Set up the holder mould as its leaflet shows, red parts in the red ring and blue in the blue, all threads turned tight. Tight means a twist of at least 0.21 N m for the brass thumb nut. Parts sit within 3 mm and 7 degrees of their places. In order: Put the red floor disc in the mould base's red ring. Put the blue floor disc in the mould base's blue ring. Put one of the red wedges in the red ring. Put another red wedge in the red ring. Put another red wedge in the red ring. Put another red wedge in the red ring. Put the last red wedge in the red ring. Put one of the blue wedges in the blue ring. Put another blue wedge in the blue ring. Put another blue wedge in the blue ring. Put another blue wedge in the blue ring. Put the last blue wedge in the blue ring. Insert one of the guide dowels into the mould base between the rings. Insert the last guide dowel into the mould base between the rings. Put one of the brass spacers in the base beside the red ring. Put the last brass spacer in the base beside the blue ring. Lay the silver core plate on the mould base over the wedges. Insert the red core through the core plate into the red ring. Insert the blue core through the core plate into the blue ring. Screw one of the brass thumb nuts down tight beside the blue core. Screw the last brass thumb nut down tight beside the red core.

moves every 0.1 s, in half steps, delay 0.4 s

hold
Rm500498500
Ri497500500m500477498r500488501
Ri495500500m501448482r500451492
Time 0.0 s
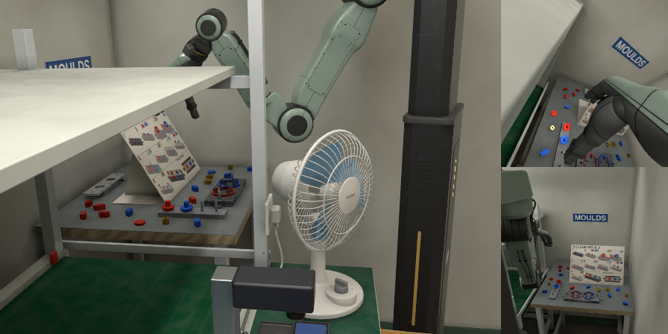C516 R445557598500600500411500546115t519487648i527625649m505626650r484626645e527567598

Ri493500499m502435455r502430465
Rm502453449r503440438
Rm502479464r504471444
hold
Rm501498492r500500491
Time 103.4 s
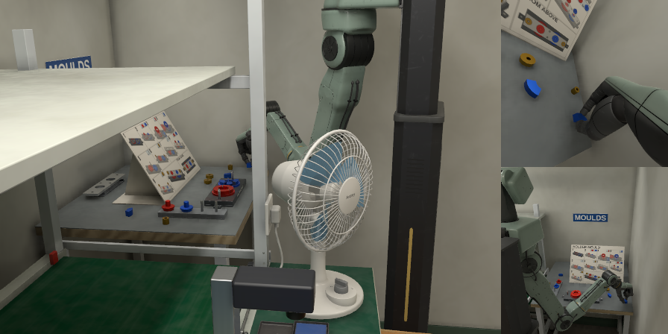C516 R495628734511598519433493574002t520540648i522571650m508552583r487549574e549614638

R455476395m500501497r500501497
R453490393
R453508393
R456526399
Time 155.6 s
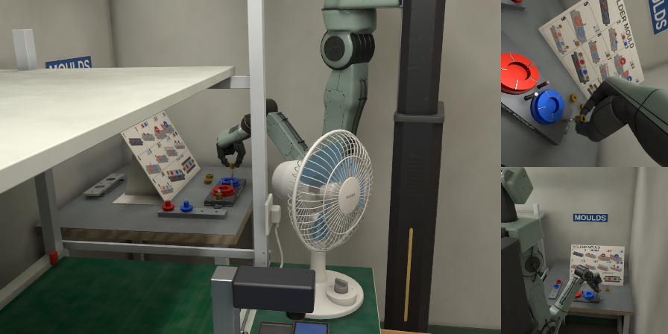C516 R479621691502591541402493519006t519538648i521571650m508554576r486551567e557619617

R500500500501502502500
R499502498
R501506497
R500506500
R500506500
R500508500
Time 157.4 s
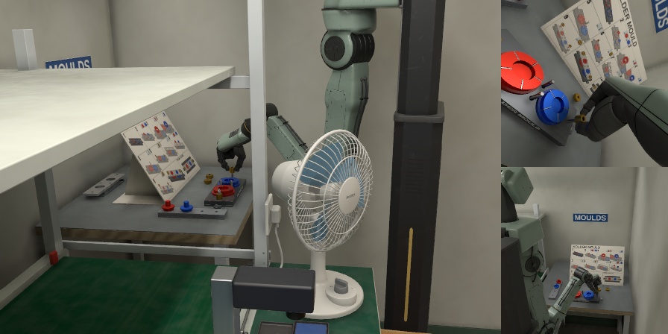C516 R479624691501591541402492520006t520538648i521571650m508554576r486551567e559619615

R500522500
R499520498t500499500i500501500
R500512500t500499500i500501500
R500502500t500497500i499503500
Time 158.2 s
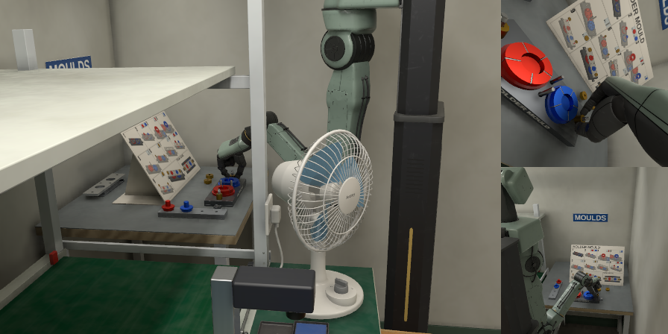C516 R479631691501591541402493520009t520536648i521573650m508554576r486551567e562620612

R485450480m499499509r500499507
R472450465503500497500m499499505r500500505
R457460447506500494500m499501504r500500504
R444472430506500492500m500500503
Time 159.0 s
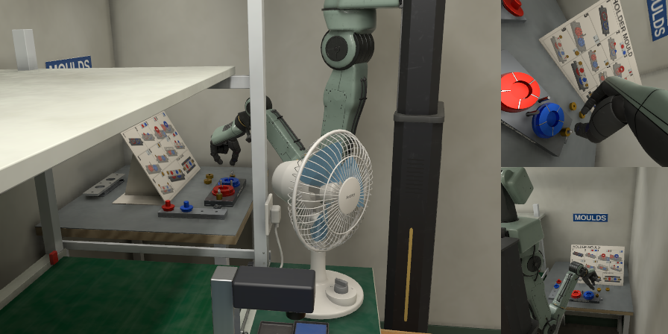C516 R471615681504590544402495519012t520535648i521578650m508553586r487548579e552619617

R430510422512498486500
R426512421515498482500
R421512419517496480500
R420512421518496477500
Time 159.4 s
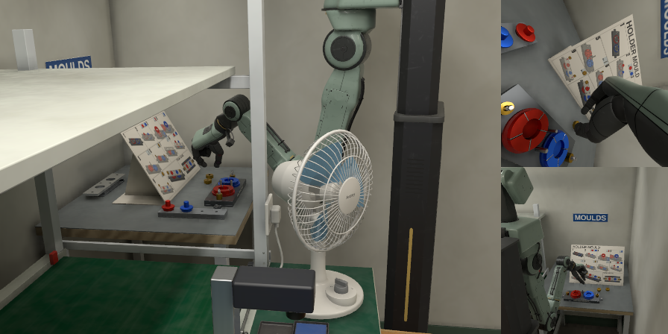C516 R458614665512586550402502520011t520535648i521578650m508553589r487548580e543617614

R421512425521494474500
R424512436521492474500
R429514445521492474500
R438516457523490474500
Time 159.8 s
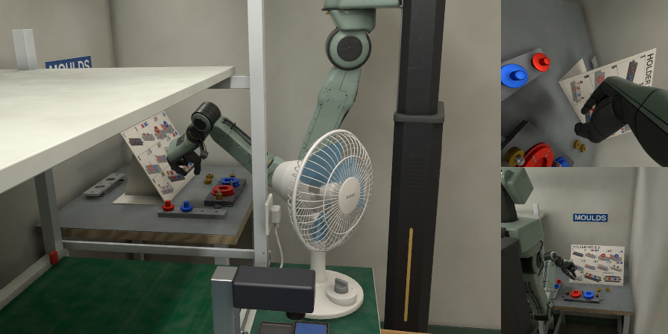C516 R442617648523576561403514519011t520535648i521578650m508553589r487548580e527612608

R442520471524486471500
R452522488524484471500
R465524509524484475500
R480522521519486481500
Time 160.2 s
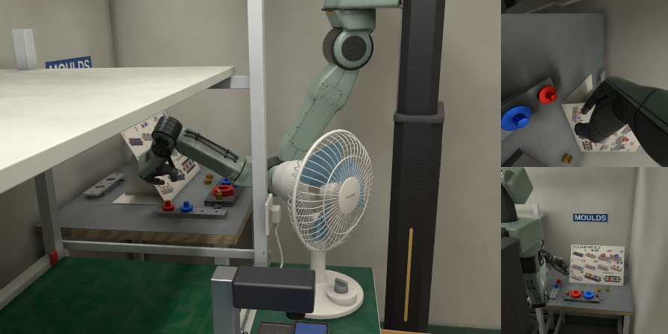C516 R426619635534558574407531518011t520535648i521578650m508553589r487548580e511604600

R491516524513488487500
R498512520506492494500
hold
hold
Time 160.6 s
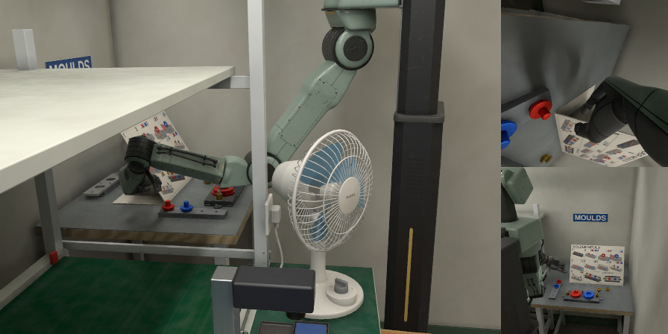C516 R416622634535535587413547517011t520535648i521578650m508553589r487548580e504598597

hold
R507504515
R511508528
R512508532
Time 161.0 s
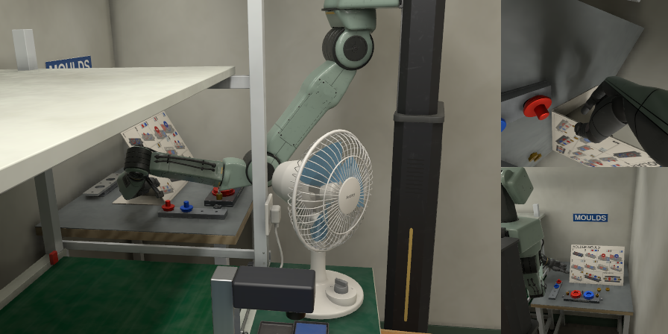C516 R415624637533529590415550515011t520535648i521578650m508553589r487548580e504599598

R509508529
R506506517
hold
hold
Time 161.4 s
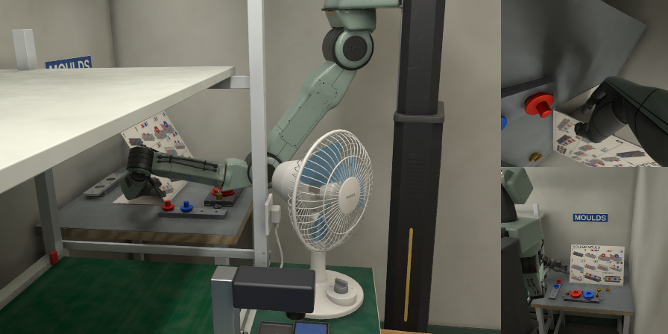C516 R417625641533530590414550515011t520535648i521578650m508553589r487548580e507601600

Rt500501500i500499500
Rt499504500i500496500
hold
Rt499504500i500496500
Rt500504500i500495500
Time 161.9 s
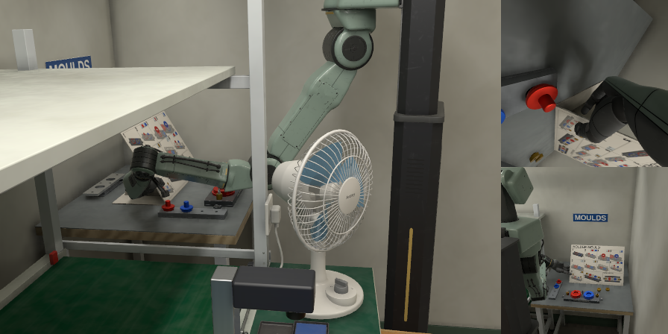C516 R418626644533530590414550515011t520535648i521578650m508553589r487548580e508601601

hold
Rt500504500i500495500
Rt500504500i501495500
Ri501495500
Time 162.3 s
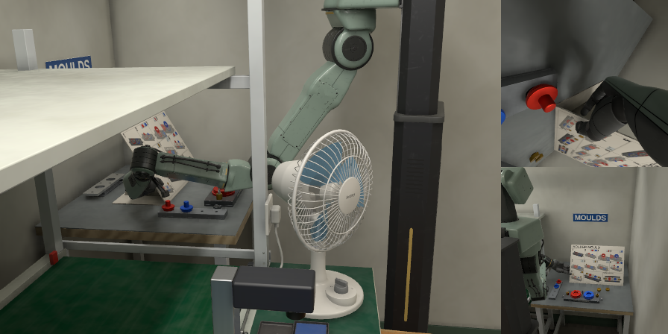C516 R418626644533530590414550515004t519540648i521573650m508553589r487548580e508601601

Rt500504500i501495500
Rt500504500i500495500
Rt501500500i500497500
Rt501503499i501496498m500500499r500500499
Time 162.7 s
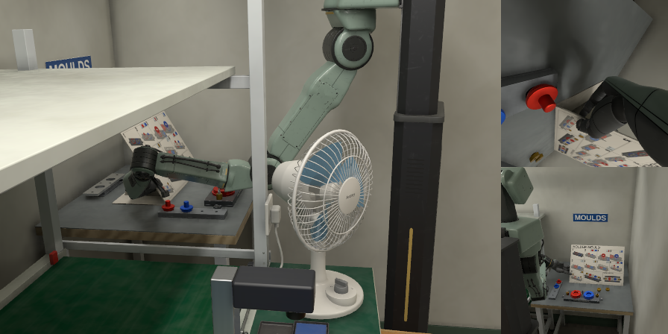C516 R418626644533530590414550515000t519544649i522567650m508553589r487548580e507601601

Rt501507497i501493496m500500496r500500496
Ri501494497
Rt500512497i501492497m500500496r500500496
Rt500510498m500500496r500500497
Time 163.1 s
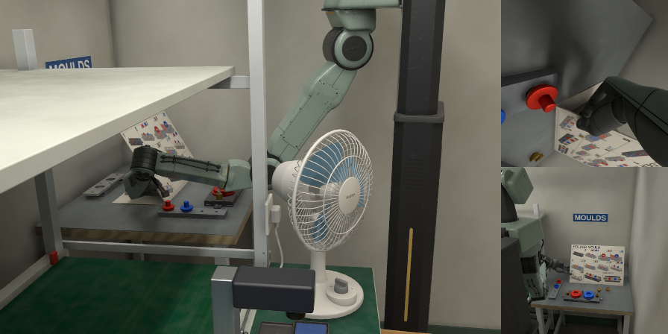C516 R418626644533530590414550515000t520544649i522563651m508553589r487548580e507601601

Rm500500496r500500497
Rt501508498i502490497m500500496r500500497
Rm500500496r500501497
R501500502
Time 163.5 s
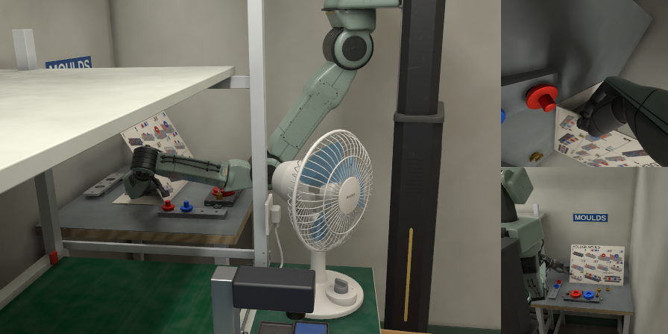C516 R418626644533530590414550515000t519547648i522564651m508553584r487548575e508601601

R504500511m500500497r500501497
R506500523m500501497r500501497
R505500536
R507500542
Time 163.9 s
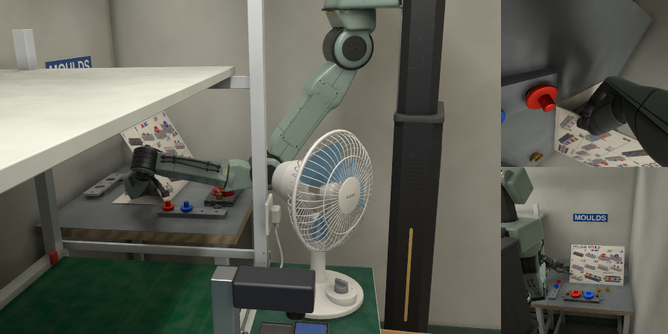C516 R418626644533530590414550515000t520546649i523564651m508553579r487549571e508601601

R506500538t500509497r500502499
R505500528t500507498i501493498r500501499
R503500516t500502499i500498499r499500500
Rt500499500i500501500r500499501
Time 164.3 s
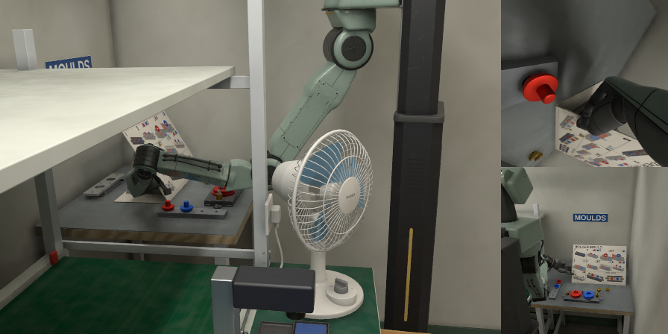C516 R419626651533530590414550515000t520546649i523564651m508554576r487550568e509603604

hold
Rt500499500i500501500
Ri500501500
R500500500t501497500i500503500
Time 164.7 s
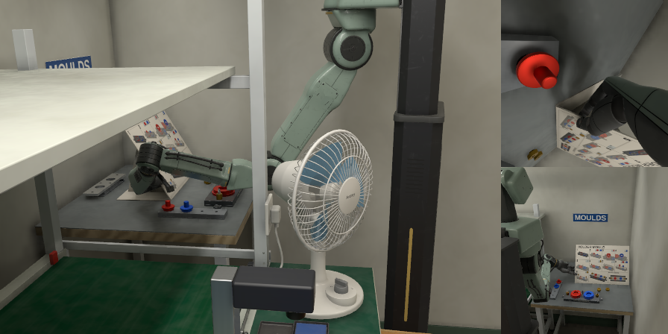C516 R420626654533530590414550515000t519545649i522564651m508554576r486551568e510603605

Rt500494500i499507500m500499504r500499503
Rt500491500i498510500m500499507r500499506
Rt499491500i498510500m500499504r500498508
Rt500495500m500497505r500499507
Rm500498505r500499505
Rr500500503
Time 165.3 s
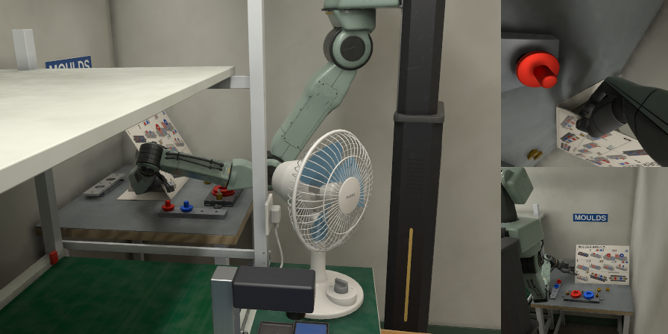C516 R420626654533530590414550515002t520541649i522570651m508553578r487550570e510603605

Rm500500503
Rm500501502
Ri500500499m500501502
hold
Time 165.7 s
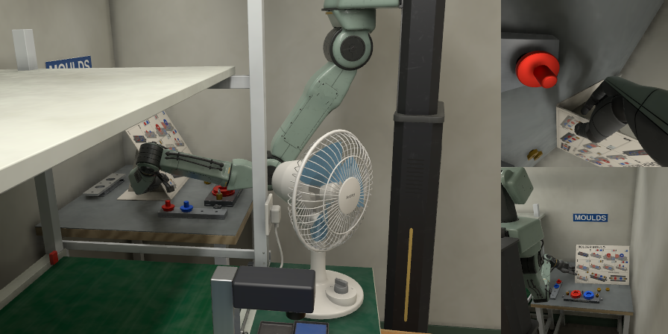C516 R420626654533530590414550515011t519534649i521578651m508551585r487548578e510603605

Rm500501502
hold
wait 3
R499498498
R496496487
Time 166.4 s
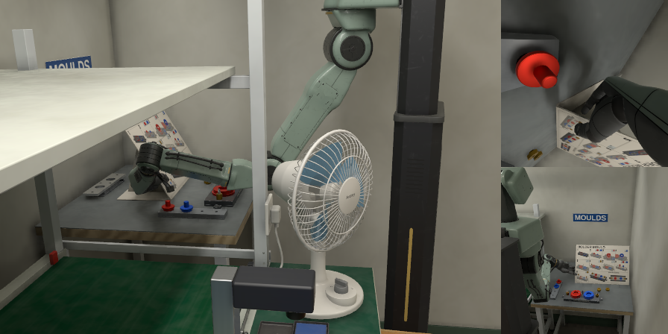C516 R420626654533530590414550515012t519534649i521578650m508552590r487548579e510603605

R490492476
R488490470
R491490471
R494496483
R498498494
hold
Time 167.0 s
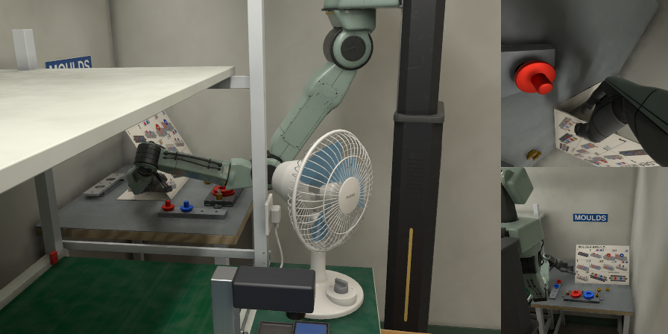C516 R418624650533530590414550515012t519534649i521578650m508552590r487548579e508602603

hold
R487498498499500503500t500498500i499502500
R469496495497502509500t500495500i499505500
R446494497495504516500t500492500i499508500
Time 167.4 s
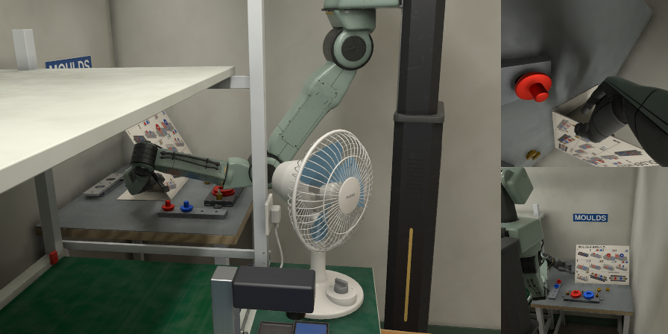C516 R417624648533530590414550515012t519534649i521578650m508552590r487548579e507601602

R427494503495504523500t500490500i499510500
R418494514494502525500t500489500i499511500
R424498525492502526500t500488500i500511500
R444500527494502519500t500489500i500510500
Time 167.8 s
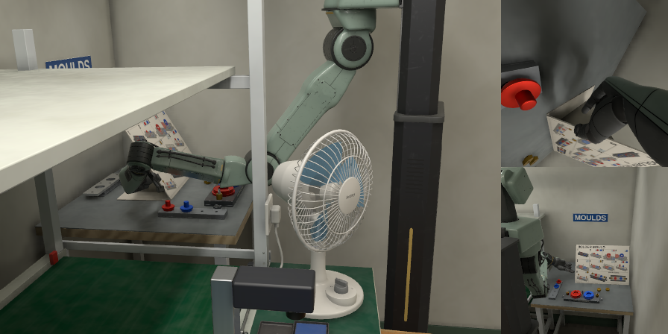C516 R411623647532534589412544515019t519530649i520583650m508552590r487548579e502597602

R465500522495500512500
R482500510498498507500
R495500504
hold
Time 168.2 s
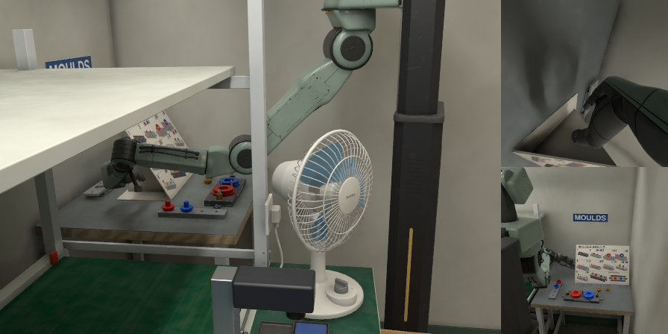C516 R395623651529542586406530517039t519516649i519596650m508552590r487548579e492588604

hold
hold
hold
R500498500e500514500
Re500522500
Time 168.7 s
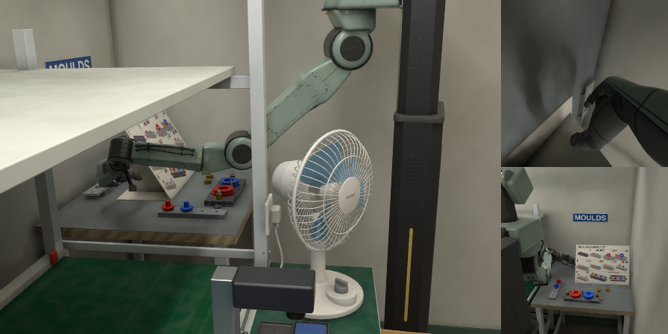C516 R392623653527544586405527516044t519512649i519599650m508552590r487548579e491587605

Re500526500
Re498526501
Re498532501
Re496534499
Re496534499
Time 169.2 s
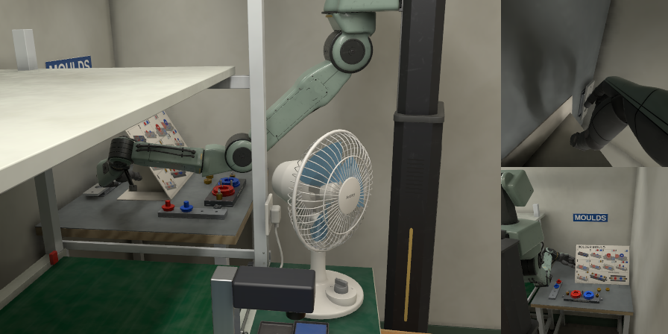C516 R392623653526544586405527515044t519512649i519599650m508552590r487548579e491591605

R500498500e494532500
Re494530500
Re494526500
R500500500e496522499
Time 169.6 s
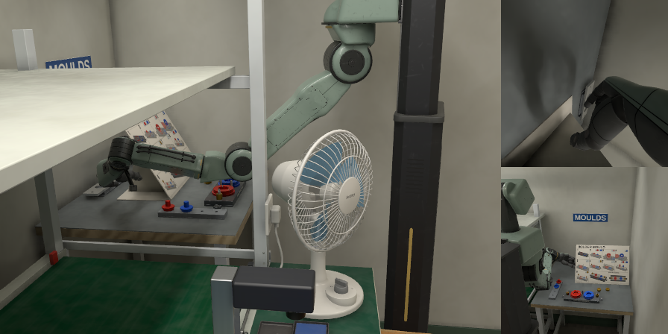C516 R392623653526544586405527516044t519512649i519599650m508552590r487548579e490599605

Re496518499
Re496514499
R500500500
hold
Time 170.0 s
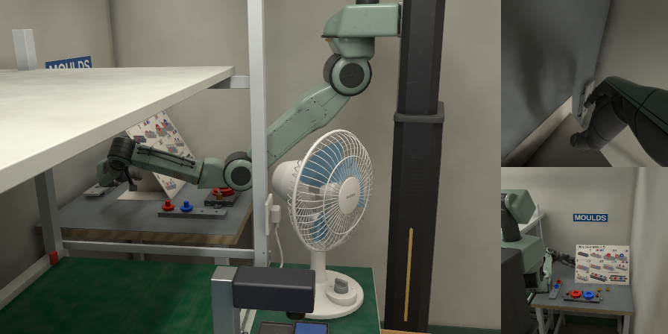C516 R392623653526544586405527515044t519512649i519599650m508552590r487548579e489605605

hold
hold
B502500500
B509500500
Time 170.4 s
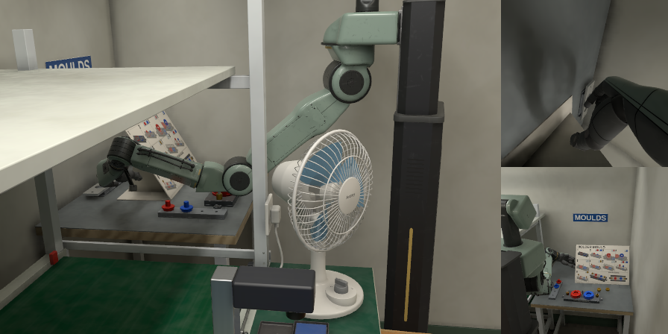C516 R392623653527544586405527516044t519512649i519599650m508552590r487548579e488607605

B517500500
B519500500
B511500500
hold
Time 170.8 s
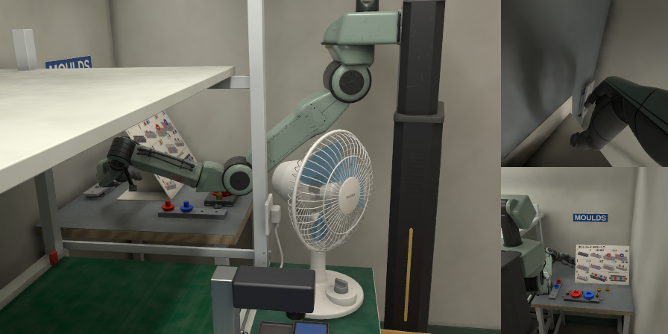C516 R392623653527544586405527516044t519512649i519599650m508552590r487548579e487607605

hold
hold
hold
hold
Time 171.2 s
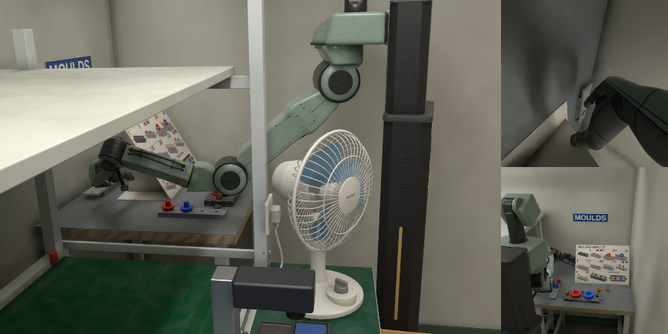C516 R385624655527544586405528516044t519512649i519599650m508552590r487548579e482607607

hold
hold
R492500509499500503500
R481502519498500507500
